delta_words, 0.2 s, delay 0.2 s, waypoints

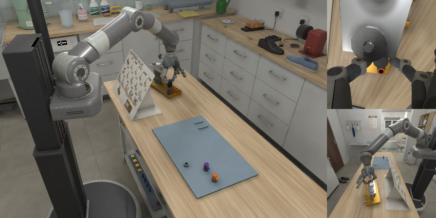R 42 847 1581, 0 100 0, 73 0 69, 35, tips 0 -31 176, 30 111 167, 0 27 178, -30 111 168. Base. Camera 936, 0 57 82, 100 0 0

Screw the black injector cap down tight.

R near 1 ccw 40 close 5t500504500i500513490m500496500r500514489 B500500500
